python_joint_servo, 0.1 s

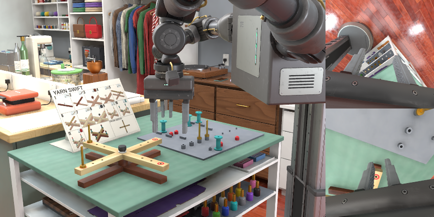R joints 87 85 -109 118 -70 -11 50, 318 -523 159, 0 0 -100, -95 31 0, 23. L joints 120 40 -114 134 -72 14 76, 401 259 335, 0 0 -100, 96 -27 0, 60. Torso joints 895. Base. Camera 509 1138 600, -10 -97 -24, -99 11 -1
right.servo_j([1.519, 1.484, -1.909, 2.065, -1.227, -0.185, 0.867])
right.gripper.move(0.023)
left.servo_j([2.091, 0.701, -1.982, 2.346, -1.250, 0.239, 1.330])
left.gripper.move(0.060)
torso.move(0.895)
base.move(0.000, 0.000, 0.000)

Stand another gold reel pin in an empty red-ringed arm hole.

right.servo_j([1.466, 1.632, -1.920, 2.146, -1.182, -0.233, 0.785])
left.servo_j([2.091, 0.700, -1.982, 2.346, -1.251, 0.239, 1.331])
